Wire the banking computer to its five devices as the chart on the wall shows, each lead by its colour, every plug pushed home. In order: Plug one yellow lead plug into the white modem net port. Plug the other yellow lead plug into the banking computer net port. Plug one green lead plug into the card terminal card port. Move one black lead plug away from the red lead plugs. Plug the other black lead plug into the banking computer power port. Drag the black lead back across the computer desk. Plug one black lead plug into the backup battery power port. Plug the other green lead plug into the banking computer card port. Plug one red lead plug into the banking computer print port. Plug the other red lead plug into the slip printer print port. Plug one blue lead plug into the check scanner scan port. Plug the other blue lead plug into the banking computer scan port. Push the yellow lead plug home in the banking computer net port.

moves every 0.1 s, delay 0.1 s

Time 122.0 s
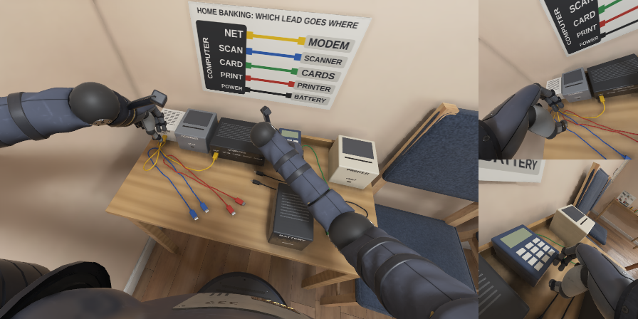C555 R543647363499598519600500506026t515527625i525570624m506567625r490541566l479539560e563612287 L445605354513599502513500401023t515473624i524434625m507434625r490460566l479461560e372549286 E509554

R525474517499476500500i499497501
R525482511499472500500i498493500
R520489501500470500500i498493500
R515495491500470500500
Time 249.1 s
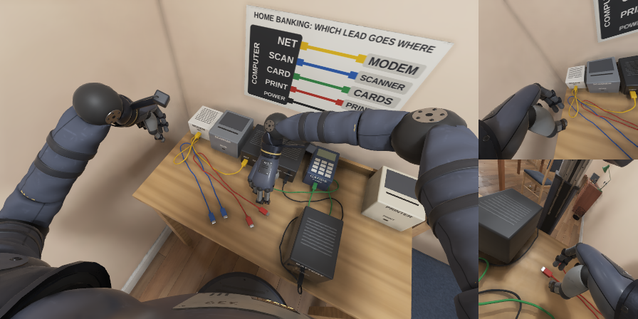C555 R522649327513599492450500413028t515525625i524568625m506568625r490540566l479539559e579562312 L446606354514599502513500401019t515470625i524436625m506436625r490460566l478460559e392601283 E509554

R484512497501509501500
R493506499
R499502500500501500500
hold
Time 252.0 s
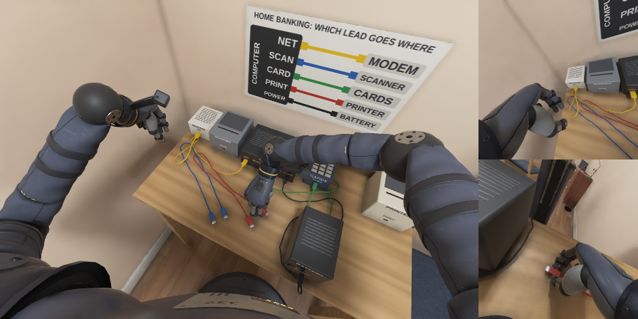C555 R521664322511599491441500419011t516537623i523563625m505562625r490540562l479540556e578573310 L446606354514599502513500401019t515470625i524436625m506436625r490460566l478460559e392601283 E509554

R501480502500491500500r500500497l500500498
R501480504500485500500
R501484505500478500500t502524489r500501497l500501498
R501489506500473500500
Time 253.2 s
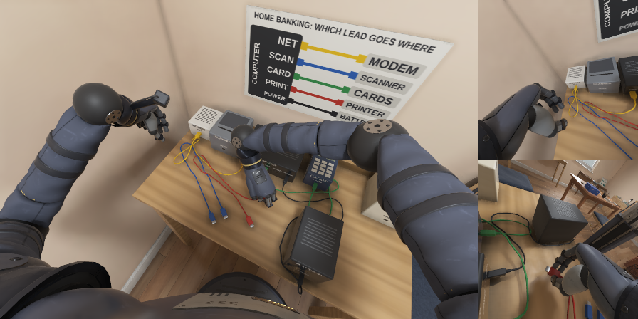C555 R523653329512599505543500410011t515536623i523563625m505562625r490543556l478542551e562569313 L446606354514599502513500401019t515470625i524436625m506436625r490460566l478460559e392601283 E509554

R502499506501471500500e499508498
R502498506501471500500
R502498505500474500500
R501498505500477500500
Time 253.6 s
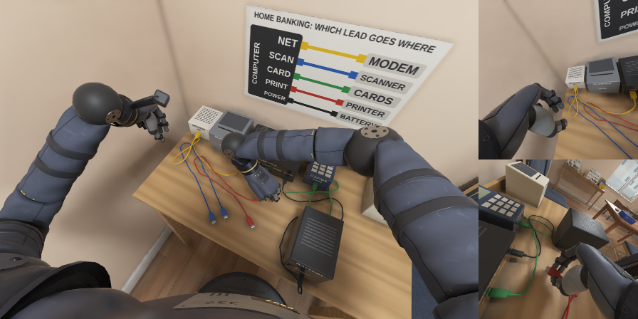C555 R524652332509599510577500437011t515536623i523563625m505562625r489543556l478542551e562572312 L446605354514599502513500401019t515470625i524436625m506436625r490460566l478460559e392601283 E509554

R501498504500484500500
R501499502500490499500
hold
R500499500500499500500
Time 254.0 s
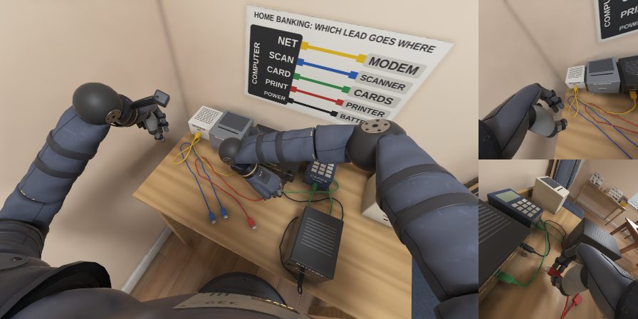C555 R524652334507599512589499455011t515536623i523563625m505562625r489543556l478542551e562569313 L446605354514599502513500401019t515470625i524436625m506436625r490460566l478460559e392601283 E509554

hold
hold
Rt501523490i498485495
hold
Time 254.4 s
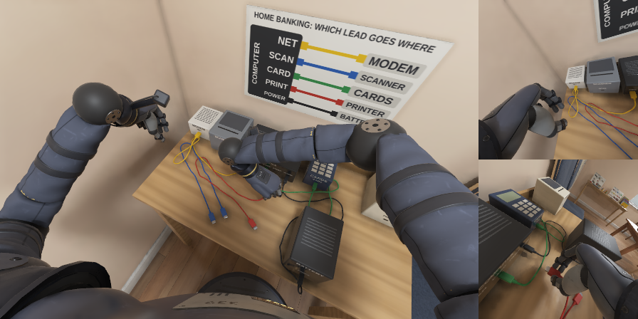C555 R524651334507599512590500455011t515536623i523563625m505562625r489543556l478542551e562569313 L446605354514599502513500401019t515470625i524436625m506436625r490460566l478460559e392601283 E509554

hold
hold
hold
hold
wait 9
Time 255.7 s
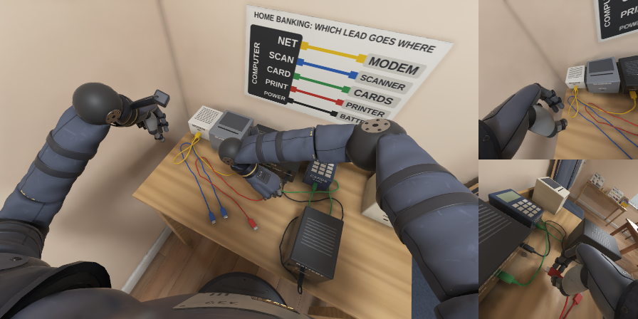C555 R524652334507599512589499455011t515536623i523563625m505562625r489543556l478542551e562569313 L446605354514599502513500401019t515470625i524436625m506436625r490460566l478460559e392601283 E509554

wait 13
Rt501523490m501487495
hold
hold
hold
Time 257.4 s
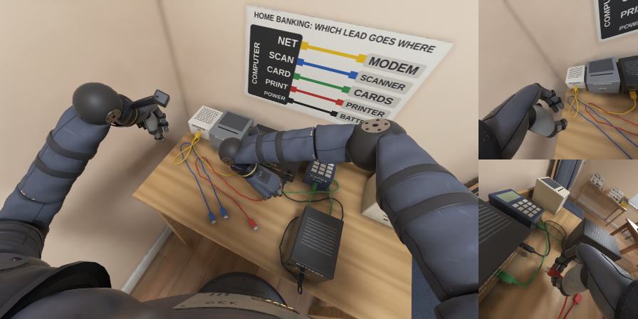C555 R524652334507599512589499455011t514536623i523562625m507563625r489543556l478542551e562569313 L446605354514599502513500401019t515470625i524436625m506436625r490460566l478460559e392601283 E509554

hold
hold
hold
hold
hold
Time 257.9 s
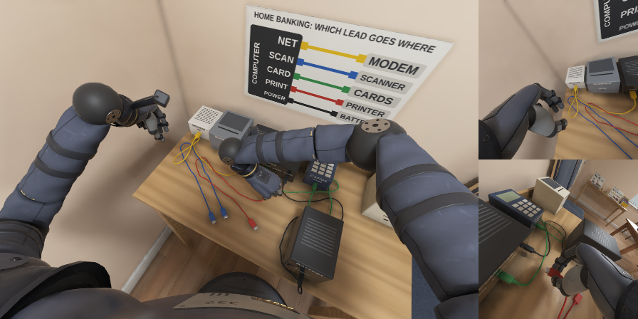C555 R524652334507599512589500455011t514536623i523562625m507563625r489543556l478542551e562569313 L446605354514599502513500401019t515470625i524436625m506436625r490460566l478460559e392601283 E509554

hold
hold
hold
Rt503523490m498486494
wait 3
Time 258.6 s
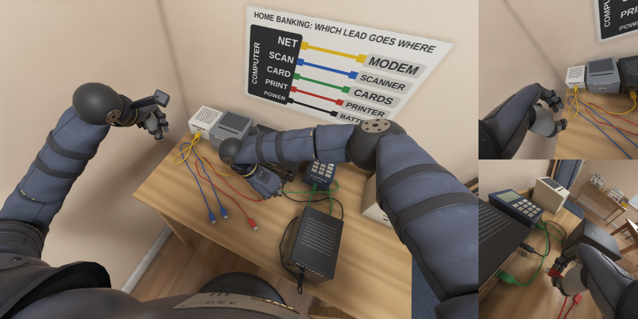C555 R524652334507599512589499455011t514536623i523562625m506563625r489543556l478542551e562569313 L446605354514599502513500401019t515470625i524436625m506436625r490460566l478460559e392601283 E509554

hold
hold
Rt504524490
hold
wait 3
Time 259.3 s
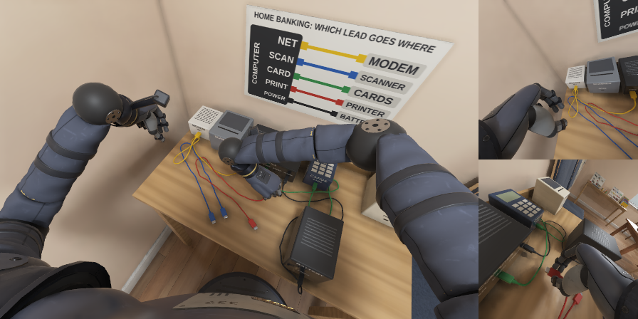C555 R524652334507599512589499455011t514536623i523562625m506562625r489543556l478542551e562569313 L446605354514599502513500401019t515470625i524436625m506436625r490460566l478460559e392601283 E509554

hold
hold
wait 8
R503502504
R506505510501500500500
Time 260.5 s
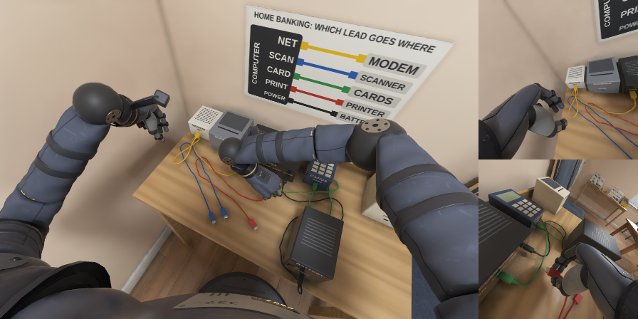C555 R524652334507599512589500455011t514536623i523562625m506562625r489543556l478542551e562569313 L446605354514599502513500401019t515470625i524436625m506436625r490460566l478460559e392601283 E509554

R509508518e503512496
R511511524501500500500e501517495
R512513523501500499500e499516495
R510513520502500499500e497515495
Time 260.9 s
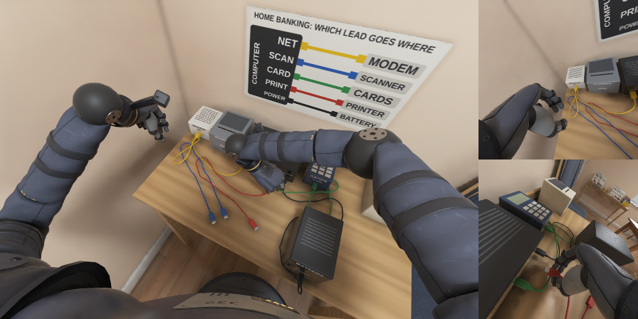C555 R529656343507599513589500455011t514536623i523562625m506562625r489543556l478542551e562573312 L446606354514599502513500401019t515470625i524436625m506436625r490460566l478460559e392601283 E509554

R507509514t504524490m499486493e498512496
R504506507e499508497
hold
hold
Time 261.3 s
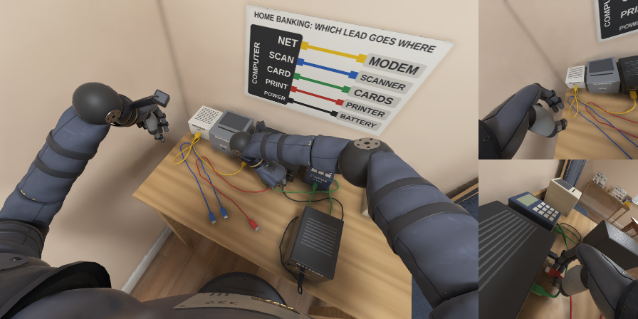C555 R531659348507599514589500455011t515535623i523562625m505561625r489543556l478542551e561579310 L446605354514599502513500401019t515470625i524436625m506436625r490460566l478460559e392601283 E509554

R500500500
hold
R501500501
R502499504500499500500
R504499507500497500500e501503499
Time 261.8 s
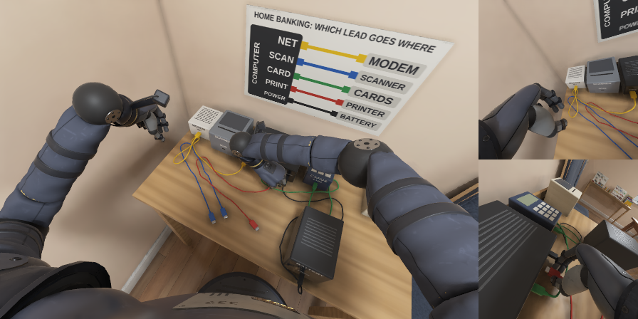C555 R531660348507599515589500455011t515535623i523562625m505561625r489543556l478542551e561579310 L446605354514599502513500401019t515470625i524436625m506436625r490460566l478460559e392601283 E509554

R504500507e502505498
R503500506e500505498
R502500506500501500500e498504498
R502500506500502500500e497504498
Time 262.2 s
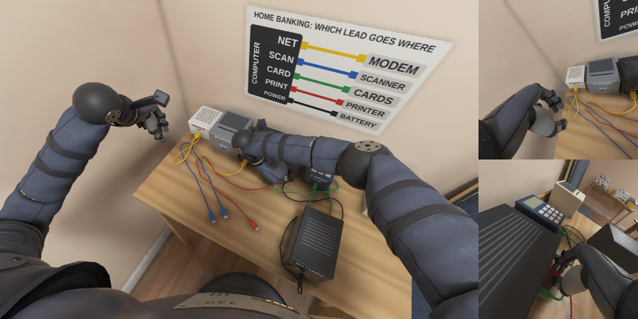C555 R533659351507599515590500457011t515535623i523562625m505561624r489543556l478542551e561580310 L446605354514599502513500401019t515470625i524436625m506436625r490460566l478460559e392601283 E509554

R502500505
hold
R502501504
hold
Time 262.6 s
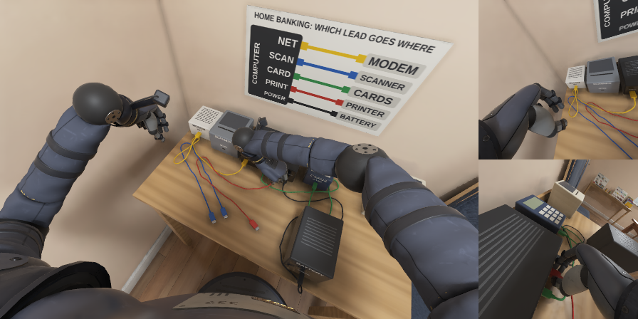C555 R533659352507599514590500456011t514535623i523562625m505561624r489543556l478542551e560582310 L446605354514599502513500401019t515470625i524436625m506436625r490460566l478460559e392601283 E509554

Rt504527488i499485494
R502501505t505529487i498484494m500485493
R502501507501501500500e498504498
R503501509501502500500e497505498
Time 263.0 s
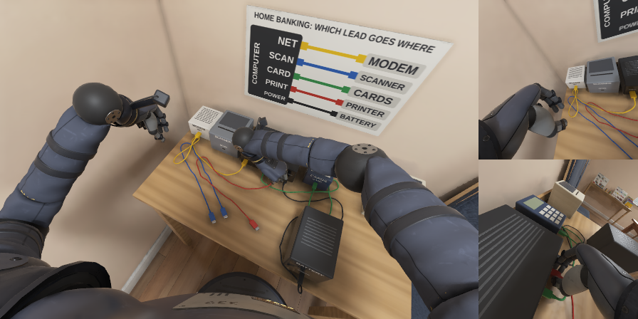C555 R533659353507599514590500456011t514536623i523562625m505561624r489543556l478542551e560582310 L446605354514599502513500401019t515470625i524436625m506436625r490460566l478460559e392601283 E509554

R504501510e495505499
R504501511501501500500
R504501512501501500500
R502501509501501500500
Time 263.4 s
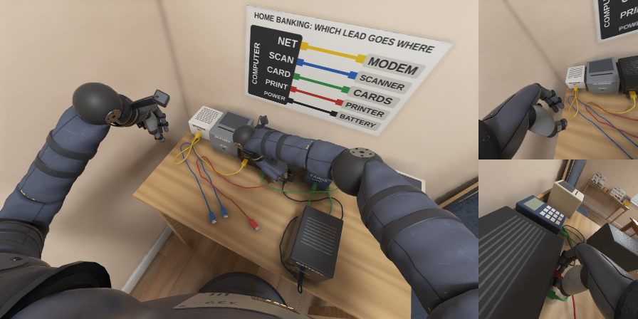C554 R534659355508599513589499453011t513536623i521562625m505562625r489543556l478542551e559584309 L446605354514599502513500401019t515470625i524436625m506436625r490460566l478460559e392601284 E509554

Rt506529486i500484494
hold
hold
R502501507t503515495i499492498m500491497
R502501506t500499500i499500500m500499500
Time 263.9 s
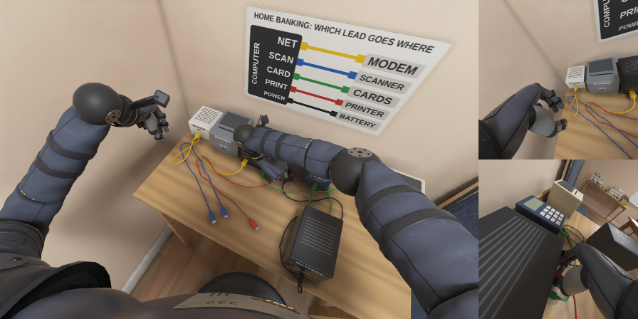C554 R534659355508599513588499452011t512537623i523562625m505563625r489543556l478542551e558584309 L446605354514599502513500401019t515470625i524436625m506436625r490460566l478460559e392601284 E509554

R501501504t500498500i499501500m500501500
R500501502t501497500i499502500m500502500
R500500500t501497500i500503500m500502499
R500500498
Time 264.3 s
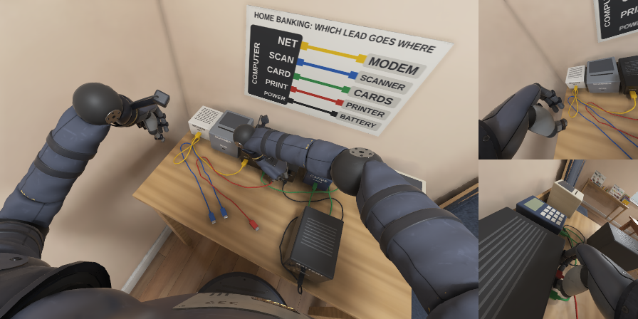C555 R534659354508599514588500452016t512534623i522565625m505566625r489543556l478542551e558584308 L446605354514599502513500401019t515470625i524436625m506436625r490460566l478460559e392601283 E509554

R500499498
R500498498
R499493498t501497501i501499500m501499501r500499502l500499501
R498487497t502496501r500498506l501498505
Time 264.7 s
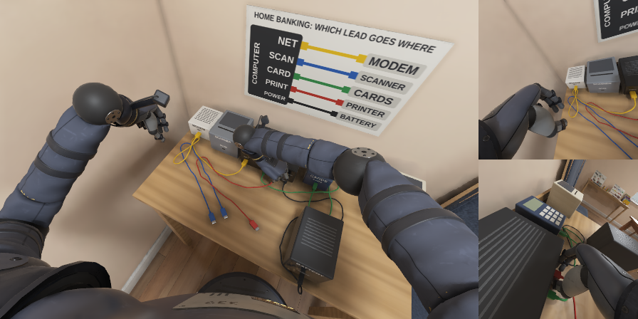C555 R533659353508599514588500453019t512532623i522567625m505567625r489543556l478542551e560583308 L446605354514599502513500401019t515470625i524436625m506436625r490460566l478460559e392601283 E509554

R496478494500503500500t502496501m501500500r500499504l501499504e507485506
R494472490500508500500t502497501i501500500r501497504l501498504e505478509
R492474486499515500500r501498504l500499504e501479508
R489480483499523501500l500499504e497488505
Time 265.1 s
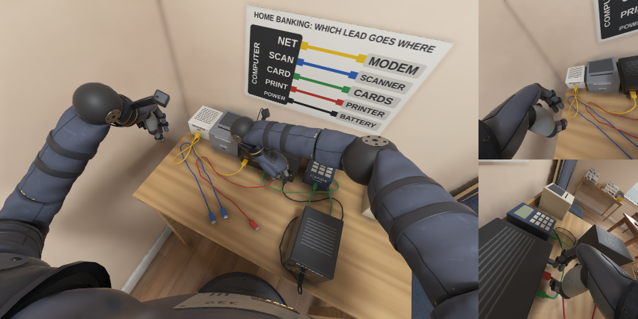C555 R531649350509599514584500445023t514528624i523566625m506566625r490540561l479539556e562577311 L446605354514599502513500401019t515470625i524436625m506436625r490460566l478460559e392601283 E509554

R487488482499528500500r500500502e494498501
R486495481499530500500r500500502e495503499
R486499480499531501500l501500501e500506498
R487500481500531501500e505501499
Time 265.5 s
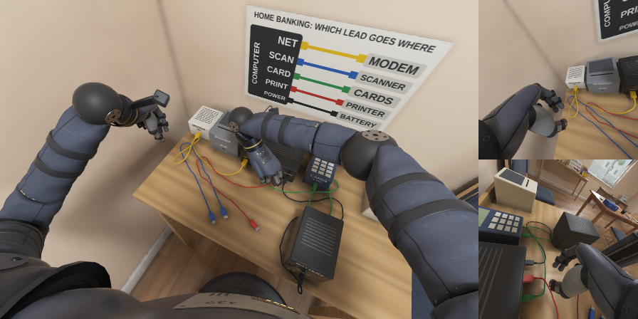C555 R526644342513599508554500416024t515527625i524566625m506566625r491540565l478539559e561575312 L446605354514599502513500401019t515470625i524436625m506436625r490460566l478460559e392601283 E509554

R488500481500531500500r499501501e507495501
R487499481500531500500e512498499
R487500481500532501500e517505497
R487501480499532501500
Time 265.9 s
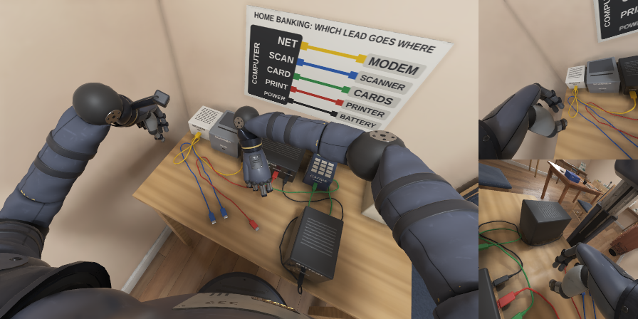C555 R521644334516599503515500401024t515527625i524566625m506566625r490540566l479539560e564575312 L446606354514599502513500401019t515470625i524436625m506436625r490460566l478460559e392601283 E509554

R488500481499531501500
R488500481500531501500
R488502481501531501500
R488506481500531501500
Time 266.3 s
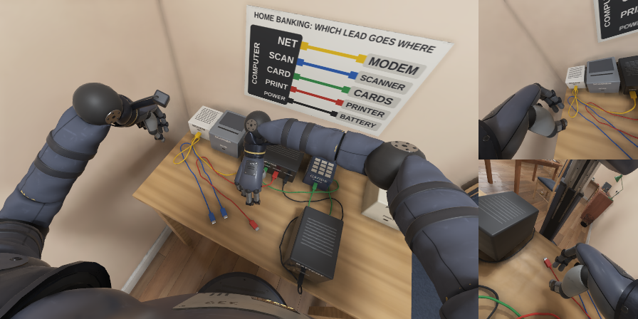C555 R514644324514599494461500408024t515527625i524566625m506566625r490540566l479539560e574579309 L446606354514599502513500401019t515470625i524436625m506436625r490460566l478460559e392601283 E509554

R489513481500529501500
R490520483500526501500
R492520488500519501500
R495515493500511501500
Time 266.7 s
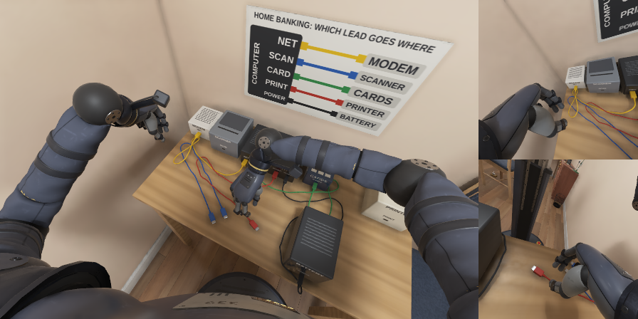C555 R510650317510599490430500429024t515527625i524566625m506566625r490540566l479539560e584585303 L446606354514599502513500401019t515470625i524436625m506436625r490460566l478460559e392601283 E509554

R498509497501505500500
hold
hold
hold
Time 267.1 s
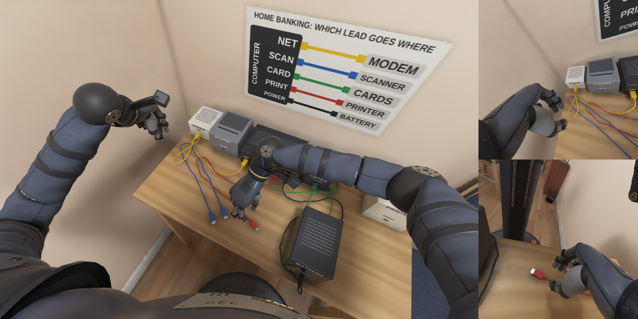C555 R508654315509599489423500437024t515527625i524566625m506566625r490540566l479539560e586588301 L446606354514599502513500401019t515470625i524436625m506436625r490460566l478460559e392601283 E509554

R503504498t500498500i500503500m500502500
R505510495
R507516491
R509521489500501500500
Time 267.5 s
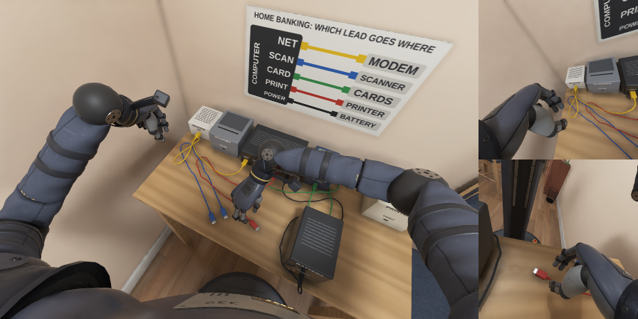C555 R510657313509599489423500436028t514525625i524568625m506568625r490540566l479539560e587589300 L446606354514599502513500401019t515470625i524436625m506436625r490460566l478460559e392601283 E509554

R508520491
R505515495
R503510497
R501506498
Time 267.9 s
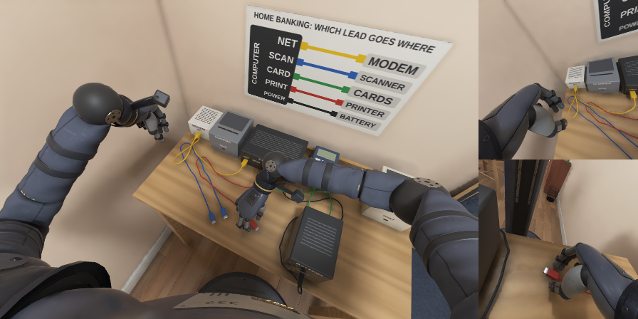C555 R513665310509599489422500437028t514525625i524569625m506568625r490540566l479539560e589592297 L446606354514599502513500401019t515470625i524436625m506436625r490460566l478460559e392601283 E509554

R500503500
hold
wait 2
Rt501506500i500495500m500496500
R499499499
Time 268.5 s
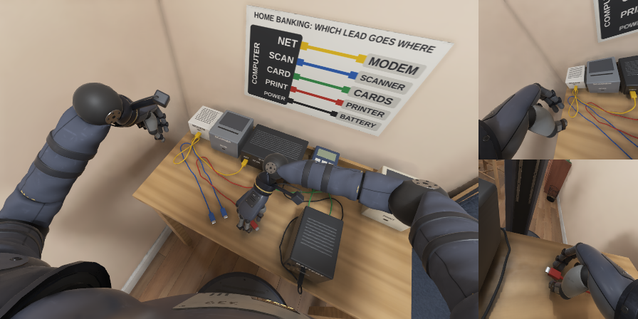C555 R513666310509599489422500437028t514525625i524569625m506568625r490540566l479539560e589593296 L446606354514599502513500401019t515470625i524436625m506436625r490460566l478460559e392601283 E509554

Rt500506500i500495500m500496500
Rt500505500i500495500m500496500
Rt500505500i500495500m500496500
Rt500505500i500495500m500496500
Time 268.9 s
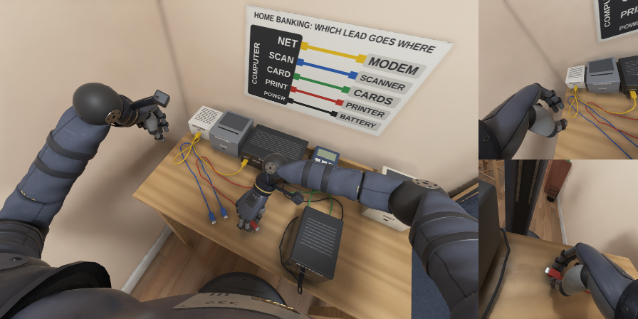C555 R512666310509599489422500437016t515532625i524563625m506563625r490540566l479539560e589593296 L446606354514599502513500401019t515470625i524436625m506436625r490460566l478460559e392601283 E509554

Rt500506498i499497499m500498499
R500499500t502519492i498491496m500492496r500500497l500500498
R501497500500499500500t504530486i497485494m499487493
R501494500t504532485i497484493m499486493r500500497l501500497
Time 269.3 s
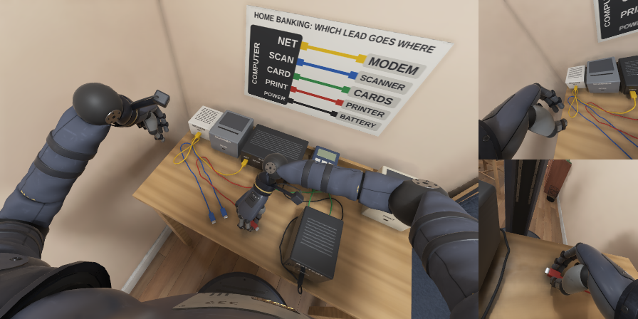C555 R512665310509599489422500437013t515534624i524561625m506562625r490540566l479539559e589593296 L446606354514599502513500401019t515470625i524436625m506436625r490460566l478460559e392601283 E509554

R504488501500498500500t504532485i497483493m499485493r500500497l501501497
R508484502500495500500i498482493
R512482504500490500500r500500497l500500498
R516482508500486500500r500501497l500500498
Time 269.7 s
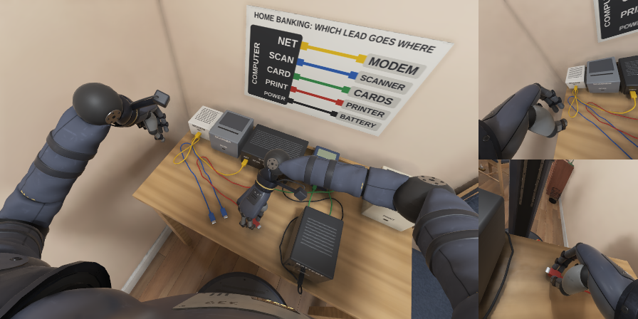C555 R514661310509599490425500434011t515535624i523561625m505561624r490540562l479540556e590590297 L446606354514599502513500401019t515470625i524436625m506436625r490460566l478460559e392601283 E509554

R520485514499482500500l500500498
R523489518499478500500i496483493r500501497l500501498
R524491520500476500500
R524491520500476500500
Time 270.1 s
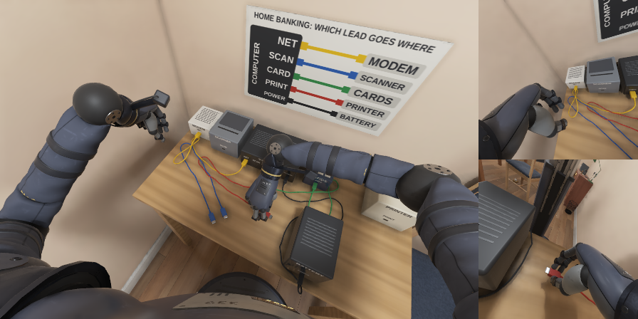C555 R523654316511599492446500416011t515535624i524560625m506561625r490541558l478540553e589585301 L446606354514599502513500401019t515470625i524436625m506436625r490460566l478460559e392601283 E509554

R525492519500480499500r500501499l500501498
R527493516500485499500
R530494513
R532495511500501499500r500501499
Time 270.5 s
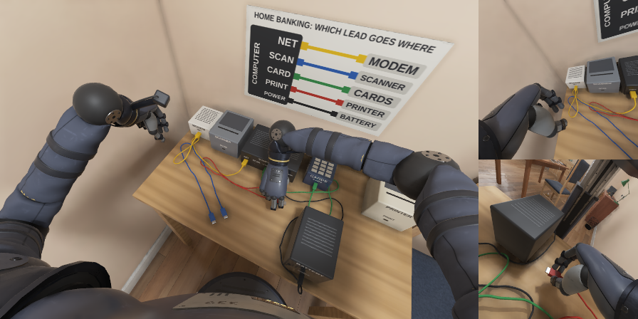C555 R534651324513599496473500404011t515535624i523561625m505561624r490542557l478541551e587580304 L446606354514599502513500401019t515470625i524436625m506436625r490460566l478460559e392601283 E509554

R532496510500506500500
R532496508500507500500
R532497504500507499500
R531498500500506499500
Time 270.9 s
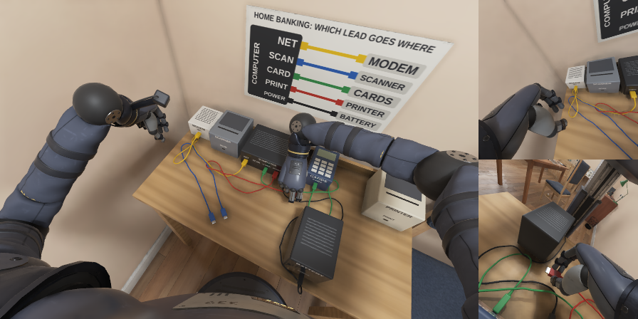C555 R548649329513599495468500405011t515535624i523561625m505561624r490543556l478541551e595577301 L446606354514599502513500401019t515470625i524436625m506436625r490460566l478460559e392601283 E509554

R531498494500505500500
R531499489500504500500
R531500486500504500500
R530500486500503500500
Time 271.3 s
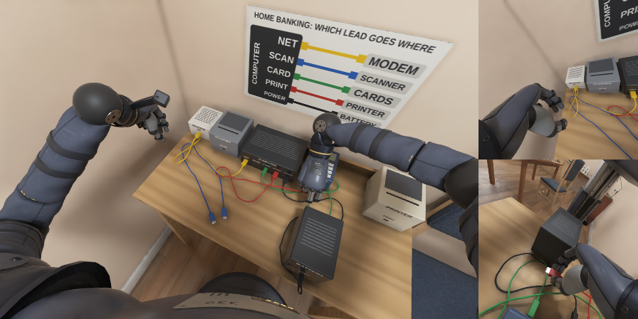C555 R561648328513599494461500408011t515535624i523561625m505561624r490543556l478541551e606575295 L446606354514599502513500401019t515470625i524436625m506436625r490460566l478460559e392601283 E509554

R530500485500503500500
R529501485500503500500
R528502485500503500500
R526502484
